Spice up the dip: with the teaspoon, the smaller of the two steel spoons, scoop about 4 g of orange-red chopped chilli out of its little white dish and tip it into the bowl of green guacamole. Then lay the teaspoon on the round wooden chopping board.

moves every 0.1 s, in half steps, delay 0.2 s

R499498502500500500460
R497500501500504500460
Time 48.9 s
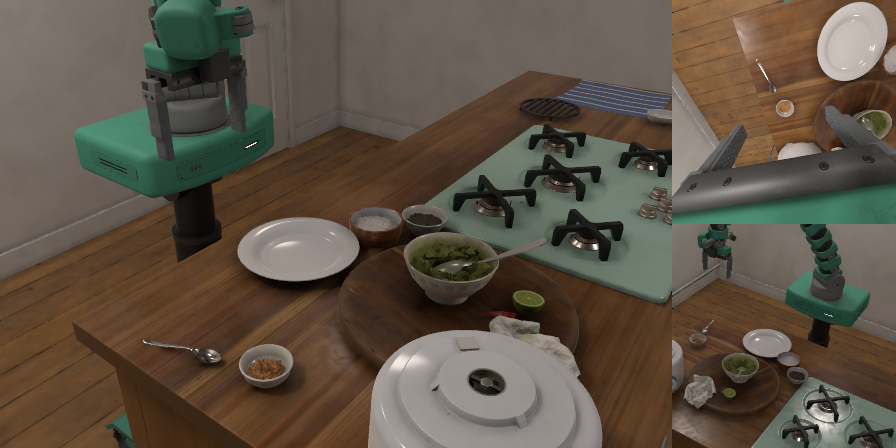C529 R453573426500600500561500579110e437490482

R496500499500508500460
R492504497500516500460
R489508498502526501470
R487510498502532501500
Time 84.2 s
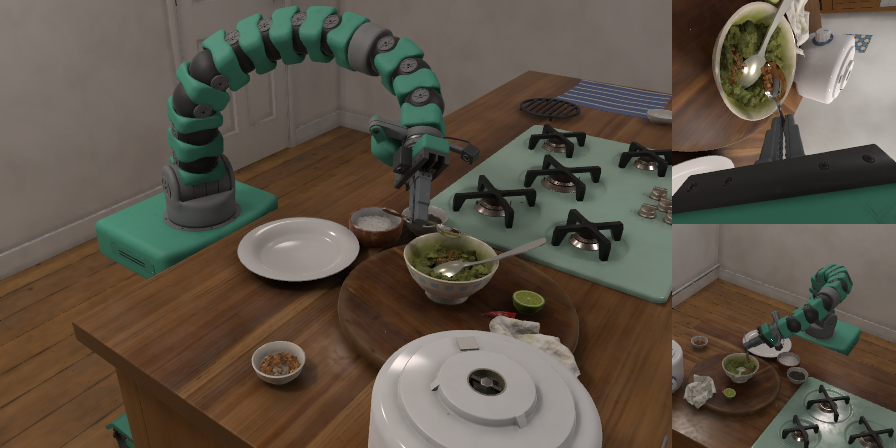C529 R527617452488555417536425445005e495564550

R507486500476484525500
R507486500477484523500
R506486499477482523500
R504488501477480521500
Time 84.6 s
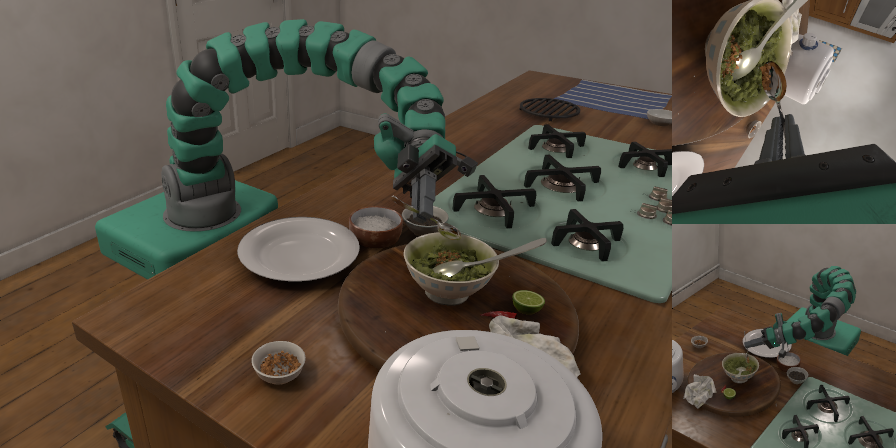C529 R529614452489537408557426463005e497574556

R506490502477478516500
R506492502478478512500
R503494502483482508500
R501496503488488504500
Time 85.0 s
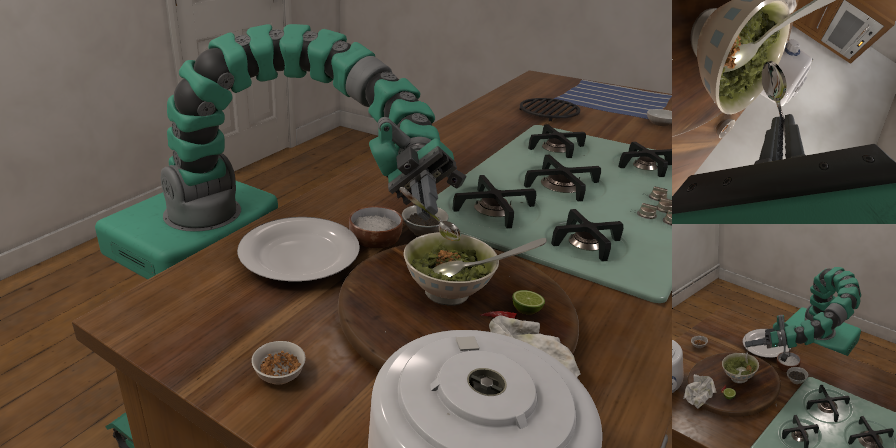C529 R530612451500520402571431486005e497580563

R499498502494494501500
hold
hold
hold
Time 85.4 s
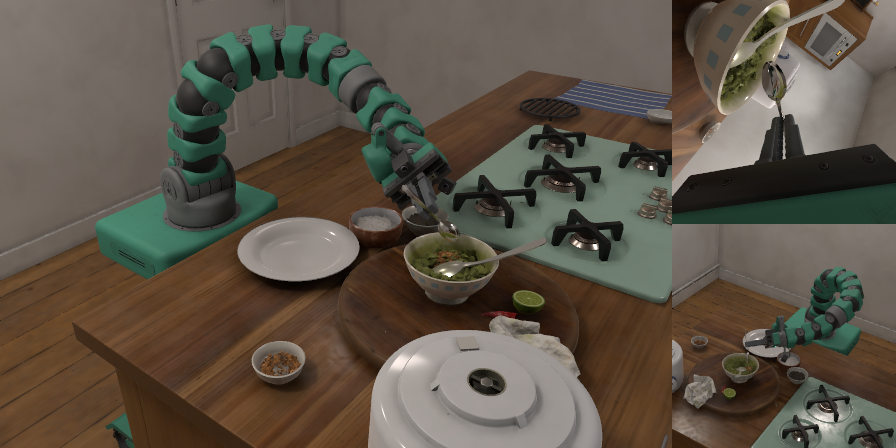C529 R531612452508512401574432498005e497583566

R499496502504502498500
R497496501511504495500e500458486
R498498503518508491500
R499500504525512488500
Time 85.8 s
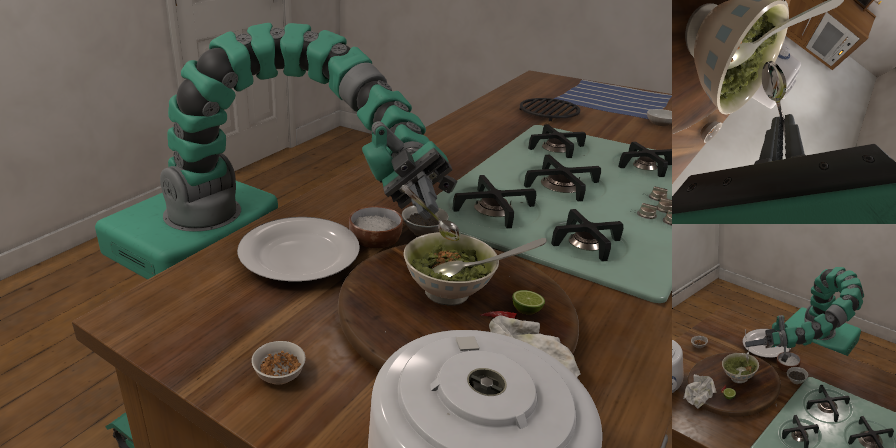C529 R531612452507514401573432495005e497582566

R497496508528514487500
R496498509530512487500
R498502513532512485500
R497502515532514485500
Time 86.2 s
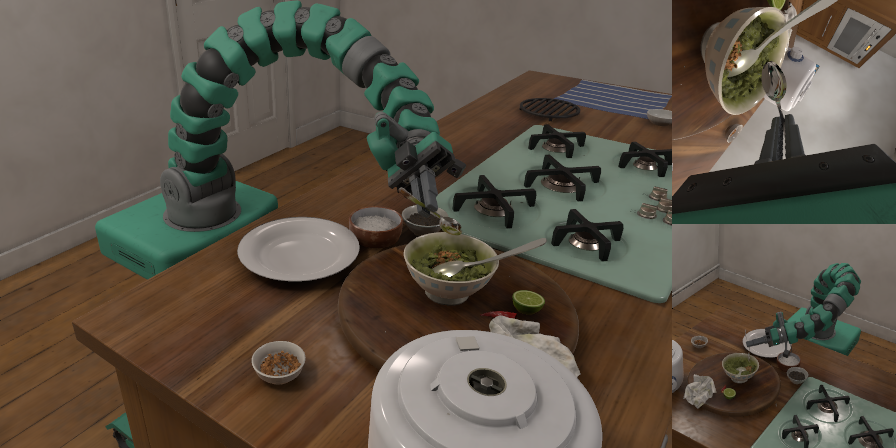C529 R531612453501533406565428475005e496567559

R502502518529514485500
R501506520529514485500
R503510521530514487500
R502510523532514485500
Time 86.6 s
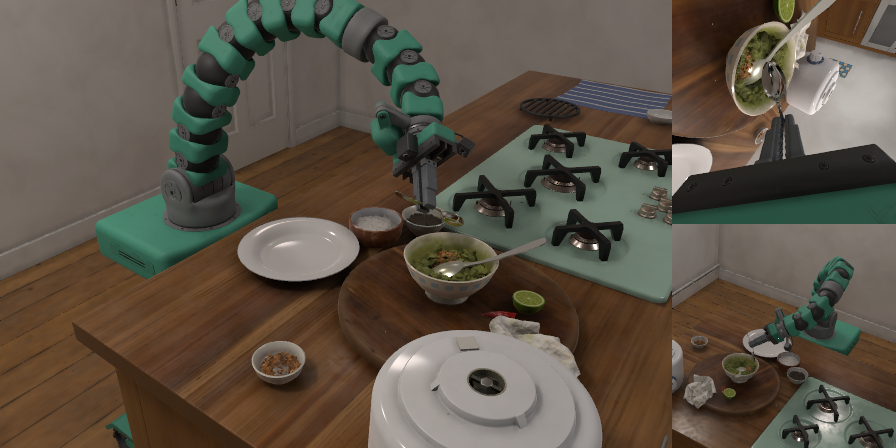C529 R531613457497554416553430453005e492554550

R503512524532514485500
R501514524530514487500
R503514524532514485500
R505514525532514485500
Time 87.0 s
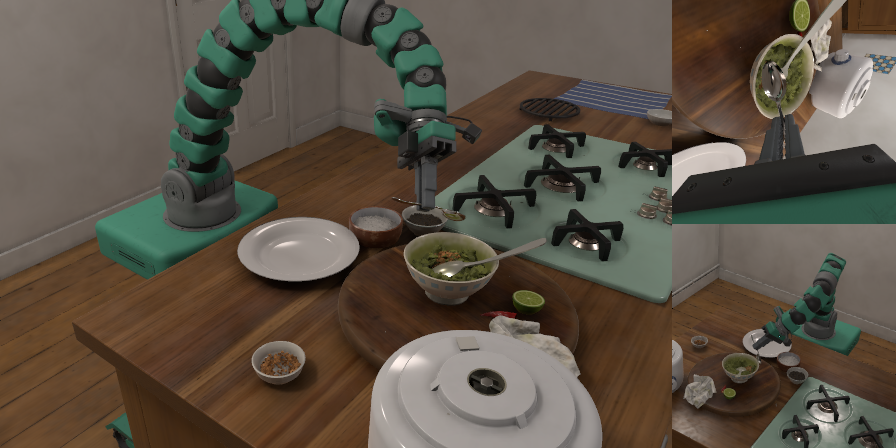C529 R531617462495573432539439431005e489547541

R505518525532512485500
R505522525530512487500
R503524524529514485500
R506526523530514484500
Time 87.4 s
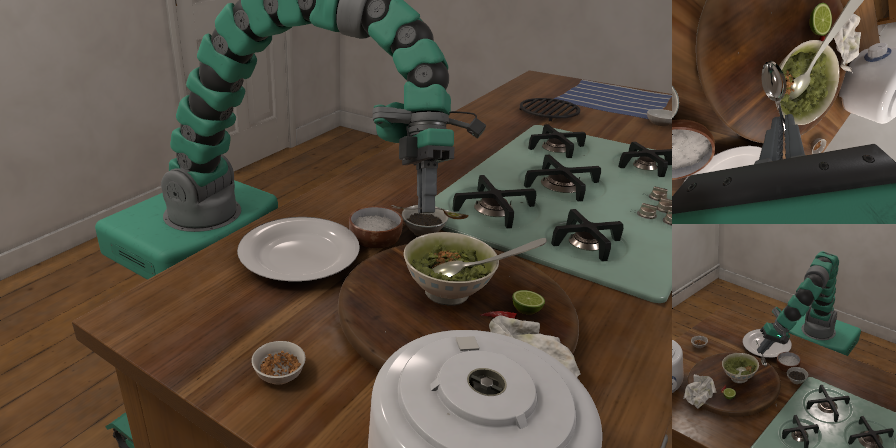C529 R533621467498588452525454415005e486544532

R505528522532514485500
R506532521532514485500
R504536519532514485500
R502540518532512485500
